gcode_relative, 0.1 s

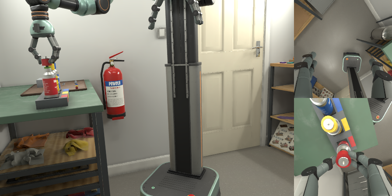R 639 -288 1045, 0 0 -100, -42 91 -1, 27, tips 0 -23 145, 12 21 146, -12 22 146. L 596 233 1135, 0 0 -100, 0 -100 0, 126, tips 0 75 145, 12 -74 147, -12 -74 147. Base. Camera 1282 506 1058, -86 -48 -20, -47 88 -6

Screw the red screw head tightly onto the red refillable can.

T1 G91 G1 X-0.7 Y-0.3 Z-3.0 A0.0 B0.0 C0.0 S12.1
